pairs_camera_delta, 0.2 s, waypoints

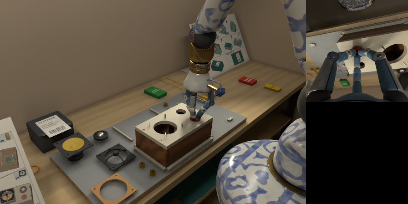R 138 36 857, 1 87 49, -100 3 -5, 7, tips 0 -11 145, 10 6 145, -10 6 145. Base. Camera 584, 0 -87 -49

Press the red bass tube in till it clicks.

position x=+0 y=+8 z=+4 rotation rx=-0.2 ry=+0.0 rz=+0.0 grip=-7 thumb thumb_x=+0 thumb_y=+9 thumb_z=-4 index index_x=-11 index_y=-7 index_z=-7 middle middle_x=+11 middle_y=-7 middle_z=-7 | base forward=+0 left=+0 turn_left=+0.0
